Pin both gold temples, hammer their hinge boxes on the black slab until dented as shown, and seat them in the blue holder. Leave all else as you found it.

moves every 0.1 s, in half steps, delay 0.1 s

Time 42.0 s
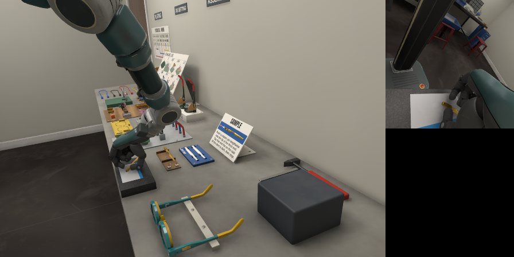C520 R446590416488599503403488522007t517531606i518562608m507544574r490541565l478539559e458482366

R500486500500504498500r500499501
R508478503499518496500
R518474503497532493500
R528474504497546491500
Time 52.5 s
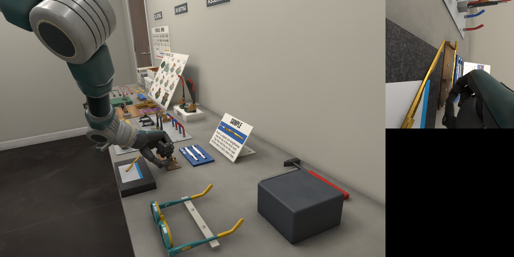C520 R476591423565571472539500592000t517540607i520552608m506544566r490541559l479540553e453493361

R498482502m500501499r500501499l500501499
R498484500
R498490500
R496496499
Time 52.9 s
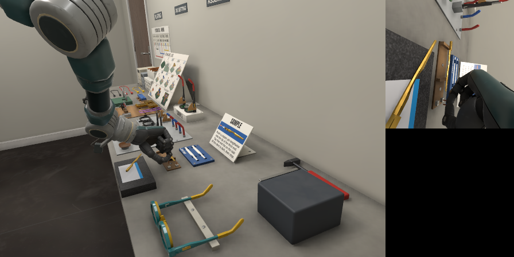C520 R476588423565571472539500592000t517540607i520552608m506545565r490542558l479541552e454491360

hold
hold
R494492499502504502500
R490484496503510505500
R481480493508524511500
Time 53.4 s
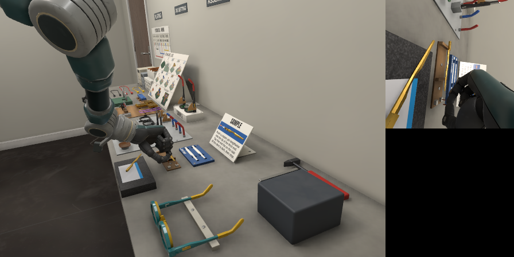C520 R476587423564572472541500591000t517540607i520552608m506545565r490542558l479541552e454490359

R472480487513538520500
R466482485516546525500e498494488
R464486482519550523500e498496490
R464490482521550522500
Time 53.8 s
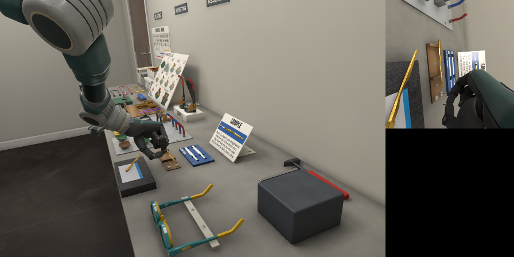C520 R470583420544583465564499577000t517540607i520552608m506545565r490542558l479541552e454490357

R462492482521550520500
R463494480524550518500
R463496480526550516500
R463498478528548513500
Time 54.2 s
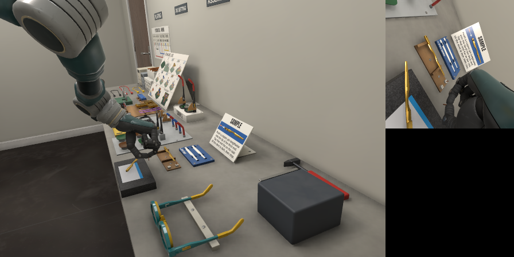C520 R461583416518593469587499549000t517540607i520552608m506545565r490542558l479541552e451491352

R461500478529548509500e488506474
R461504478529550507500e488508476
R461506480530550505500e484512475
R459512477530550503500e479516477
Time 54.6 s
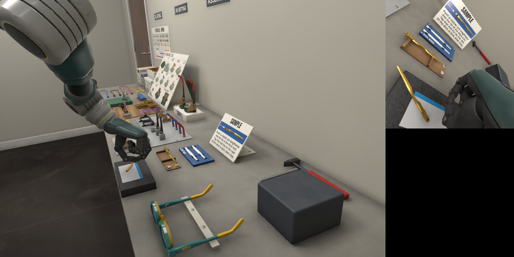C520 R453583412503599486599499514000t517540607i520552608m506545565r490542558l479541552e448493347

R459516475528548500500
R467514481525540498500
R474510488519530497500
R485506494510516500500
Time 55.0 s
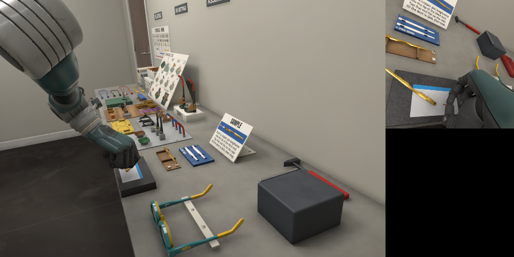C520 R446586408502600505598499483000t517540607i520552608m506545565r490542558l479541552e444497343

R492502499504506501500
hold
hold
R501502504500496500500
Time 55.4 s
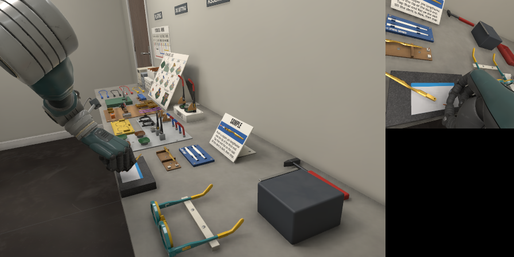C520 R445587407502600508597500478000t517540607i520552608m506545565r490542558l479541552e444498343

R503506509500494500500
R501508508
R499508506500498498500
R500508502500498498500
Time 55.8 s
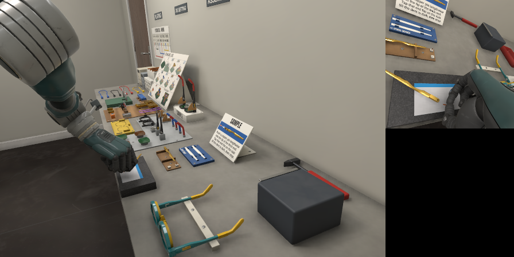C520 R445589409502600508598500481000t517540607i520552608m506545565r490542558l479541552e444498344

R498506500
R498504500
R496504499
hold
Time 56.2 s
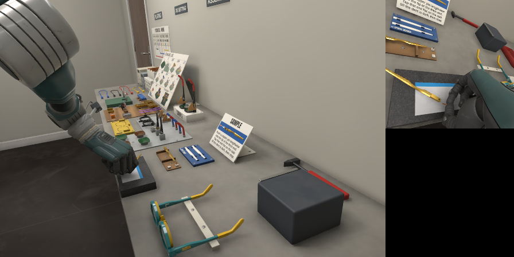C520 R445590409502600508598500481000t518540607i520552608m506545565r490542558l479541552e444499344

hold
hold
R498500502
R498502502
hold
